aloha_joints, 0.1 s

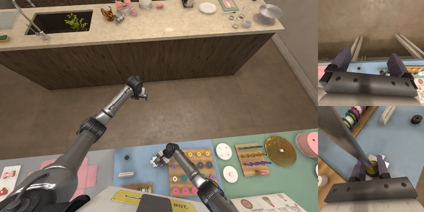R joints -2 8 -47 65 63 -77 60, 121 5 67, -64 53 -55, 64 77 0, 31. L joints 32 21 -38 79 34 -94 30, 543 202 273, 0 0 -100, 0 -100 0, 94. Torso joints 679. Base. Camera 215 8 1002, 36 5 -93, 15 -99 0
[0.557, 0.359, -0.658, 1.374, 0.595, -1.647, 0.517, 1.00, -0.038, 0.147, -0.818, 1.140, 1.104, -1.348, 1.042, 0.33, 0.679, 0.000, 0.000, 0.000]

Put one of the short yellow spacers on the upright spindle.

[0.557, 0.359, -0.658, 1.373, 0.595, -1.647, 0.517, 1.00, -0.025, 0.128, -0.815, 1.072, 1.108, -1.326, 0.996, 0.49, 0.679, 0.000, 0.000, 0.000]
